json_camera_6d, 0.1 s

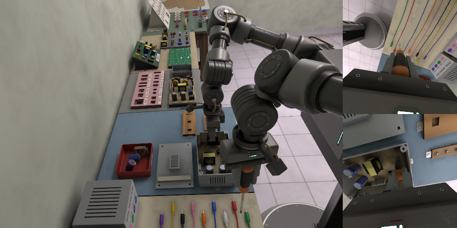R 163 89 1027, 10 79 61, 2 -61 79, 14. L 173 155 609, 10 79 61, -99 16 -5, 29. Camera 782, -10 -79 -61
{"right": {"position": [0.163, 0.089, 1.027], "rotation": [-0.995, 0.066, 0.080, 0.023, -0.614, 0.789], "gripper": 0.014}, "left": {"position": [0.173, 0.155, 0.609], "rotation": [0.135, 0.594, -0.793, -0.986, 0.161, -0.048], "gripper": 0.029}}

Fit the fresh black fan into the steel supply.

{"right": {"position": [0.163, 0.091, 1.029], "rotation": [-0.995, 0.066, 0.080, 0.022, -0.614, 0.789], "gripper": 0.000}, "left": {"position": [0.173, 0.155, 0.609], "rotation": [0.137, 0.593, -0.793, -0.986, 0.162, -0.049], "gripper": 0.000}}
